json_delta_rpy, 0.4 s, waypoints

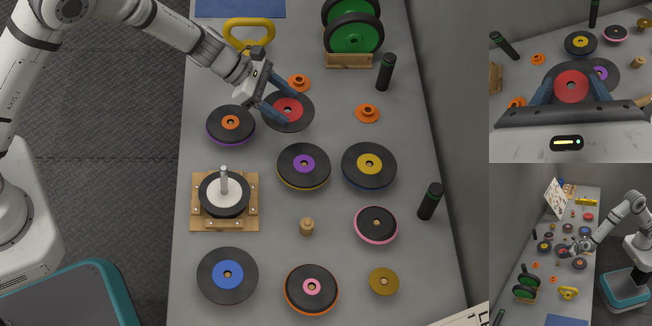R 715 -36 986, 61 -54 -58, -67 -75 -1, 67. Camera 256 -772 2041, 24 50 -83, 90 -43 0

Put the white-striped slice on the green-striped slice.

{"arm": {"position": {"x": -141.1, "y": -65.7, "z": 50.1}, "rotation": {"roll": -0.2, "pitch": -0.1, "yaw": -7.3}, "grip": 0.52}}
